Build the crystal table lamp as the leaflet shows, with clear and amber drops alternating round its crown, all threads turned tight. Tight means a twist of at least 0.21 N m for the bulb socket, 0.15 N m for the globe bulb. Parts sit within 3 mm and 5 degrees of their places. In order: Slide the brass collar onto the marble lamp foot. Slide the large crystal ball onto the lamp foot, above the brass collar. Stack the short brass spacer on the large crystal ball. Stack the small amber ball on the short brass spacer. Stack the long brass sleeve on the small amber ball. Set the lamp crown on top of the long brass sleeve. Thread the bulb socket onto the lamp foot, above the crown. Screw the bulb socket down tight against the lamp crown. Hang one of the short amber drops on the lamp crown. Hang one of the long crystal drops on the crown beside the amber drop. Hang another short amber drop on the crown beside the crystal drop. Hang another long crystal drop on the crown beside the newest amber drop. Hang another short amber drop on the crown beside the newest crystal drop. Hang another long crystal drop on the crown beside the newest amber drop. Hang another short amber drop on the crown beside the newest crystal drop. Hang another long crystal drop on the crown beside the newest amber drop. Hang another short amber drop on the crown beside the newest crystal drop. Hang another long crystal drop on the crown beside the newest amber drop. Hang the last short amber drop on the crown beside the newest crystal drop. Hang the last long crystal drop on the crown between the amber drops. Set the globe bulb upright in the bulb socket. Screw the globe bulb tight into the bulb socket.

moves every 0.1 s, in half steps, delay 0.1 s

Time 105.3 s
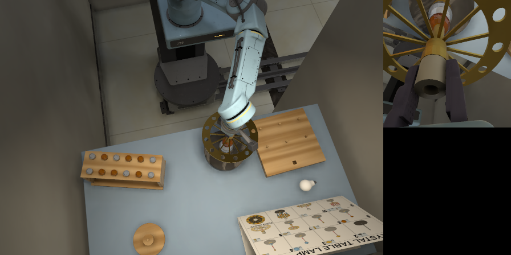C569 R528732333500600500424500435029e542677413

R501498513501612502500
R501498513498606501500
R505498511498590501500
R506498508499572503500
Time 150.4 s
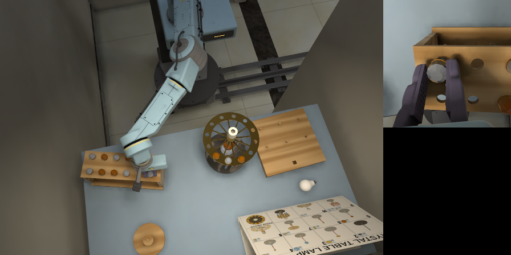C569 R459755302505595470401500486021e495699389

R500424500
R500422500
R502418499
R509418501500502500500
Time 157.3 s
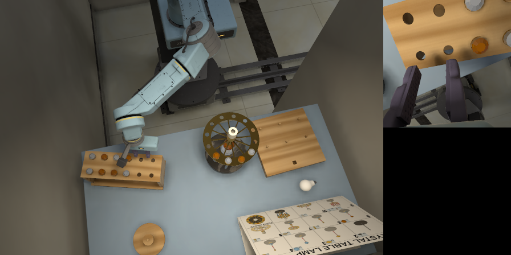C569 R445751319497595469400500508031e500689392

R451514501
R476508499
hold
hold
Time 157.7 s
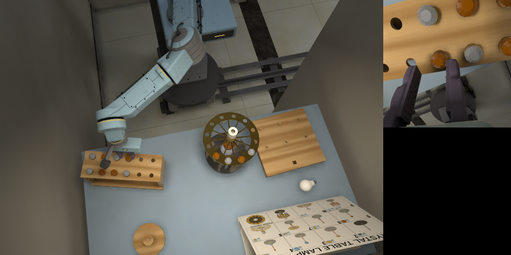C569 R436754319498595469400500507031e494692391

hold
R500516500
R499534498
R499540498
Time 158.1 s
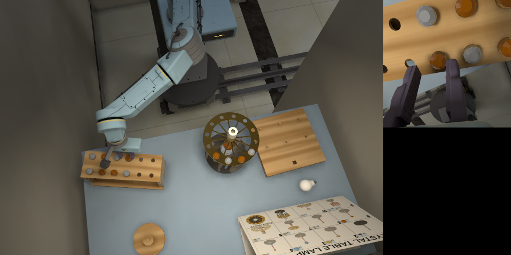C569 R436756319498595469400500507031e494694390

R500532500
R503520501
R506506500
hold
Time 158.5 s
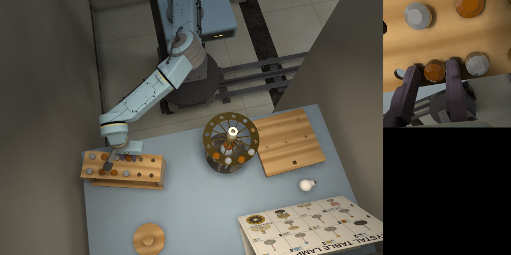C569 R436762318498595469400500508031e495696389

hold
R500500500500500500469
hold
hold
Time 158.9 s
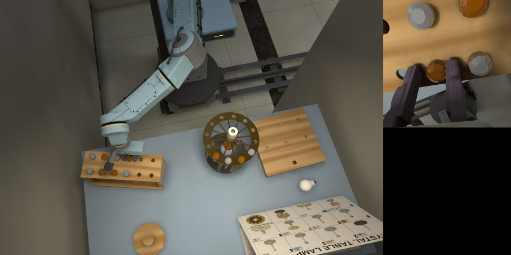C569 R437762318498595469400500508023e495696389

hold
hold
hold
hold
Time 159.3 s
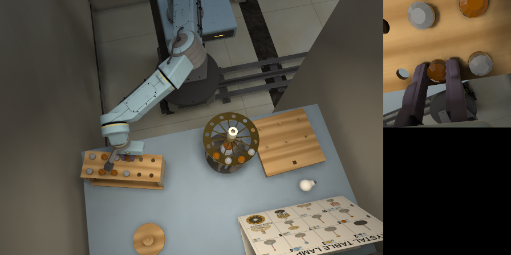C569 R437762318498595469400500508021e495696389

hold
R500486500
R500468500
R500446500
R502432499
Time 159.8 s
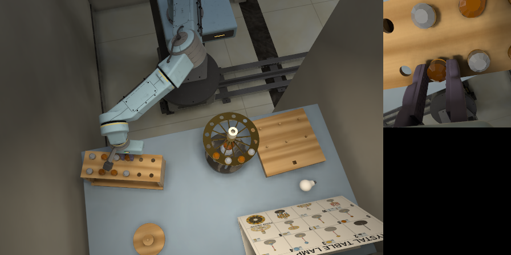C569 R437757318498595469400500508021e495692390

R503422501
R510420502
R536424504500498500500e528462516
R565432506500494500500
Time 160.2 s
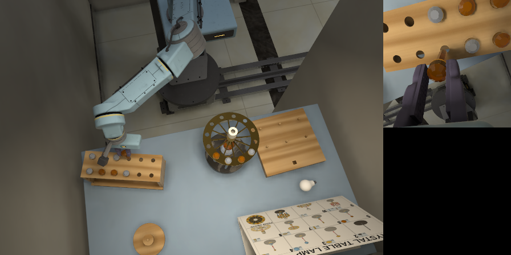C569 R439740319498595469400500507021e497683394

R585446506500492500500
R591456506500494500500
R598464503502494499500
R602468501502492499500
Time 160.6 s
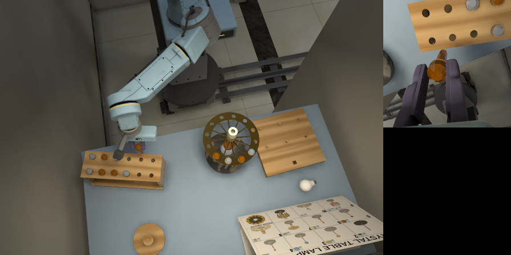C569 R458729320500595469400500502021e511675400

R598472501500492500500
R599474498500494500500
R602476495500494500500e555496523
R601476493500492500500e552502522
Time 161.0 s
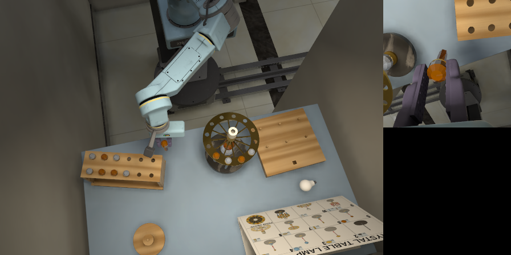C569 R480723320501595469400500497021e524672405

R602478495500492500500
R602482497500494500500
R602484497500492500500
R601488499500492500500
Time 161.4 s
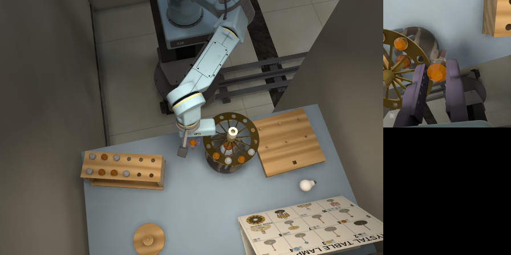C569 R503718319503595469400500491021e534673410

R604492505500492500500
R603494509500494500500
R603498514500494500500
R600502517500492500500
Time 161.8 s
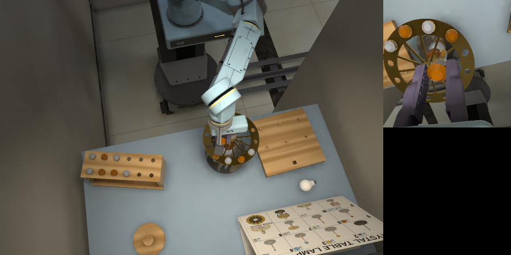C569 R525716320504595470401500486021e543674416

R598506522500492500500e547512530
R590508523500494500500e545514531
R571508520500496500500e537512526
R547504515e523504519
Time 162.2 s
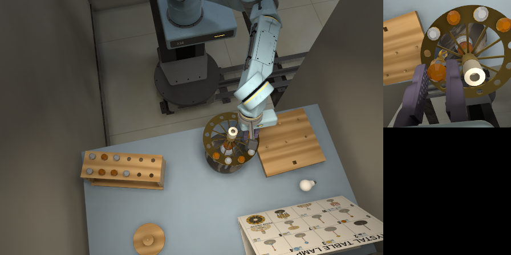C569 R546717325506595470402500481021e553676422

R523504508499498498500e511500511
hold
hold
hold
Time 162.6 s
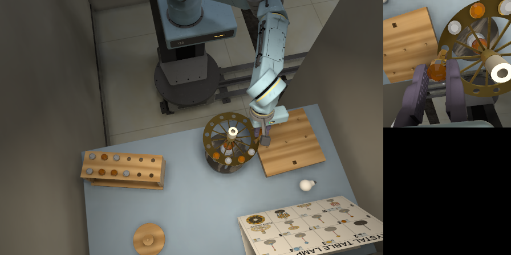C569 R550718327507595469402500480021e554676423

R502516504
R502530506501500502500
R502536504
R500538500
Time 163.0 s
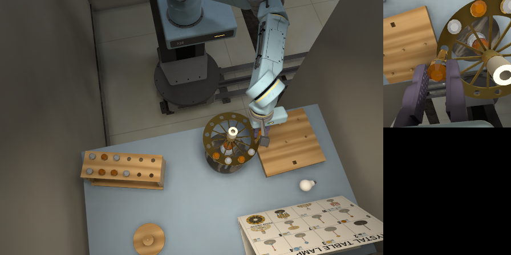C569 R551722327506595470402500480021e556678424

R500546500
R500554500
R498556501
R498552501
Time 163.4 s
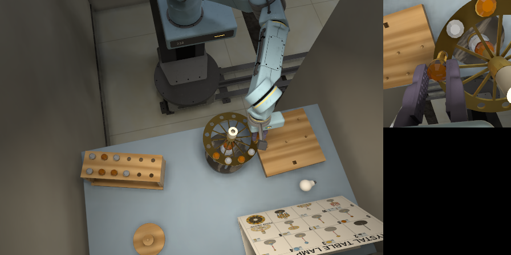C569 R550733327506595470402500480021e558683423

R500540500
R500526500
R501514502
R500506500500500500510
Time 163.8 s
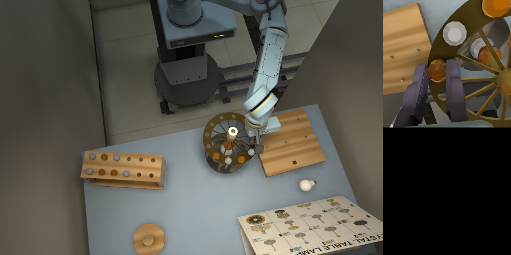C569 R550741328506595470402500480021e560686423

R500500500
hold
hold
hold
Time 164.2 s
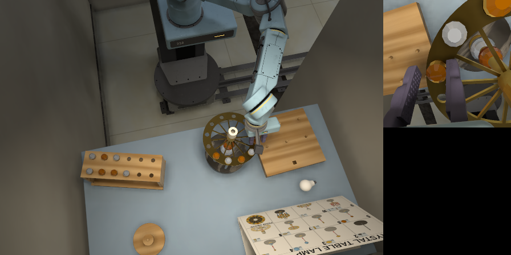C569 R550741328506595470402500480031e560686423

hold
R497486499
R493466499
R485444495
R478432489499502498500
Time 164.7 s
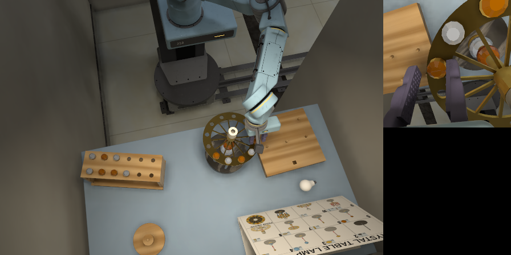C569 R549736327506595470402500480031e557682423

R451440477497504499500e467480479
R423460467498504501500
R407484463498504501500
R402498467497504499500
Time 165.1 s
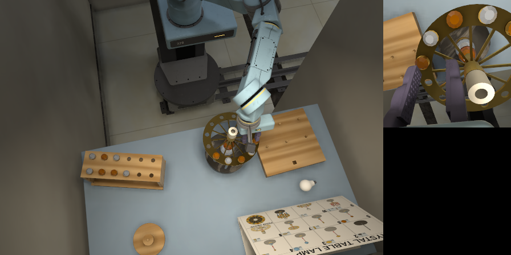C569 R537725322505595468402500482031e548678417

R402510471497504499500
R401518474498504501500
R398526479498504501500
R403530484497504499500e457512468
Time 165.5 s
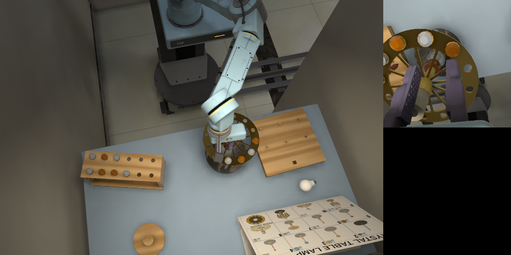C569 R514728315504594467401499485031e537679409

R401532485497504499500e454516467
R401534487497504499500e452516468
R400534489497506499500
R403534490496504502500
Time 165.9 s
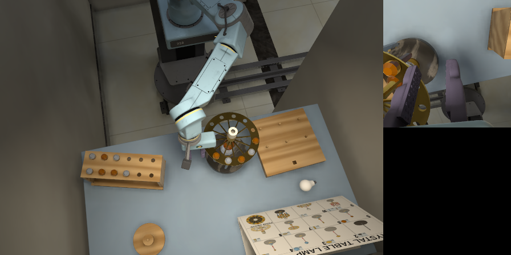C569 R493735312504593465401500489031e526682401

R403536490496504502500
R403536490497504499500
R401534491497504499500
R400532489497504499500
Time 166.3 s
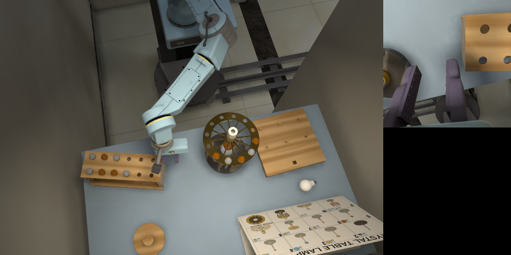C569 R471743310503593463400500492031e513686395

R404532488497504499500
R401532487497504499500e424538478
R403528486498504501500
R409524484498504501500
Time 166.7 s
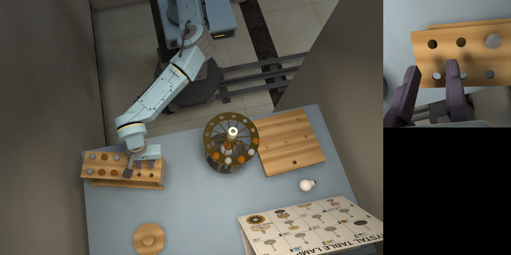C569 R449750307502592461400500495031e495694390

R430518488497502499500
R450514490497502499500
R476506495
hold
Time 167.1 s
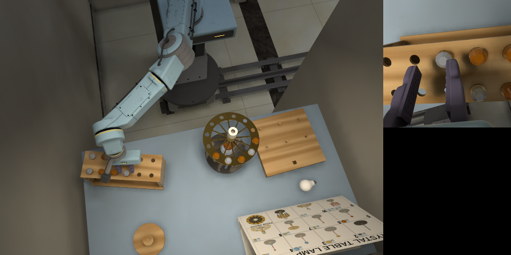C569 R435753304501592460400500497031e484699389

hold
R501518497
R500536496
R498540496
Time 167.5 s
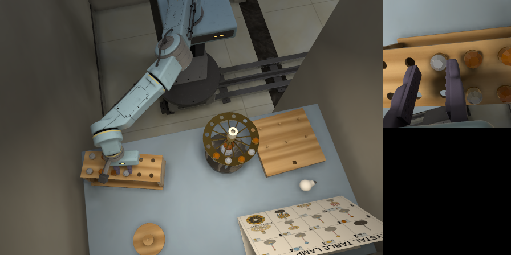C569 R435756304501592460400500497031e484701388

R499532498498500501500
R504518500
R509506501
hold
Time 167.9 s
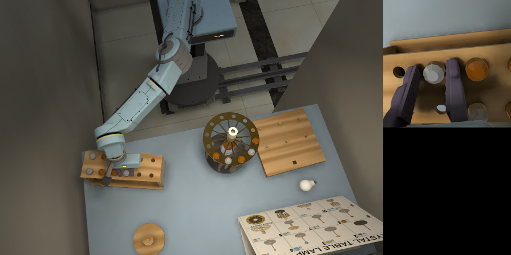C569 R436762304501591459400500497031e485703388

hold
R500500500500500500469
hold
hold
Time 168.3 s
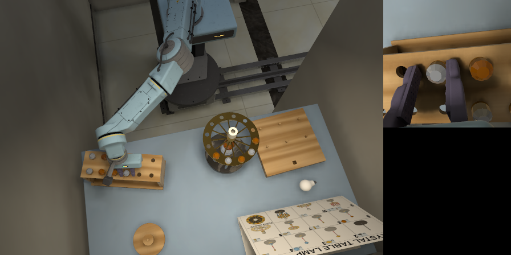C569 R436762304501591459400500497024e485703388

hold
hold
hold
hold
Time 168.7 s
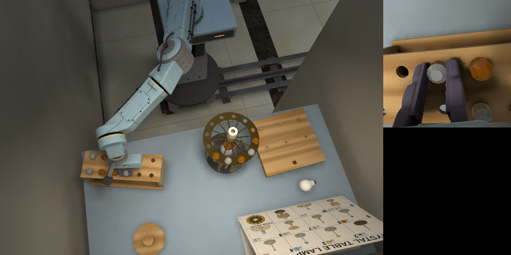C569 R436762304501591459400500497021e485703388

hold
R500486500
R500466500
R500444500
R500430500e498472505
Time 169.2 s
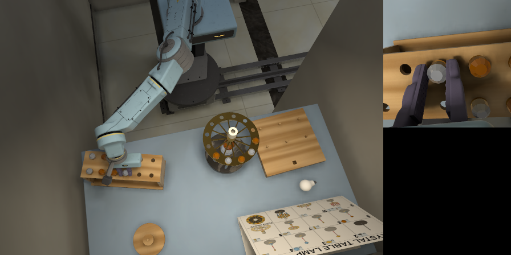C569 R436757304501591459400500497021e485699389

R500420500
R502418499
R504416500
R515416505
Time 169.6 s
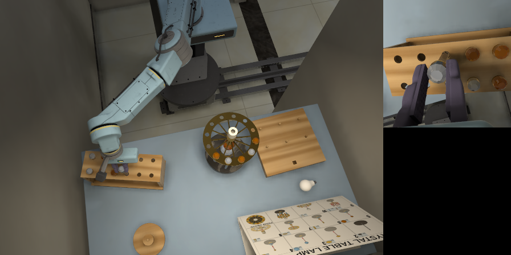C569 R436739304501591459400500497021e483691391

R544424512500498500500
R572434522500496500500
R588448529502494499500e586450525
R594458533502494499500
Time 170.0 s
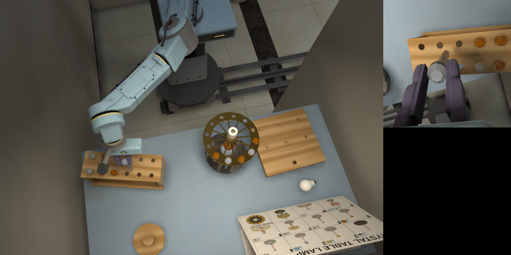C569 R448723307502591459400500495021e496680395

R594468535501494502500
R598470537501494502500
R599474539502494499500
R597478540502492499500
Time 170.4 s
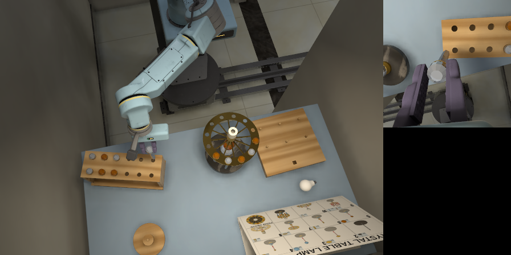C569 R469716316504591459400500490021e515670404

R597480542500492500500e579470550
R598482544500494500500
R598486544500494500500
R596488545500492500500
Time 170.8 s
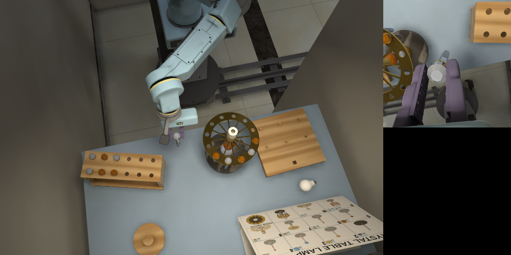C569 R490712325506591460401500485021e532663416

R599488546500492500500
R598492544502494499500
R600494537502494499500e559496554
R601496530501492502500
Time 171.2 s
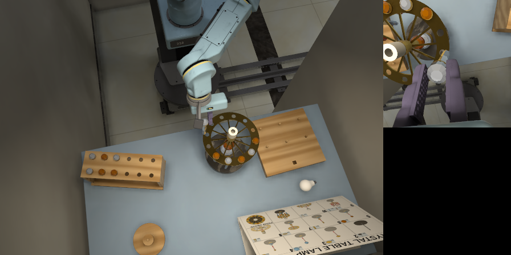C569 R512710335509591460402500479021e545659429

R604498522501492502500
R605498513500494500500
R604498500499494498500
R599500494500494500500
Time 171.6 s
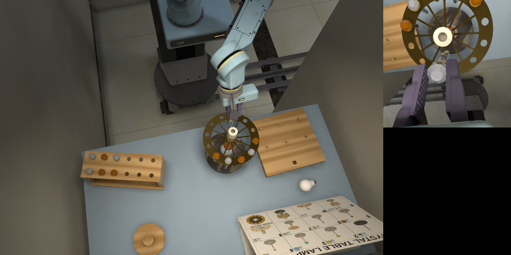C569 R534709339510591461403500474021e555662437

R579502491500496500500
R553500493
R524500495499498498500
R507500497
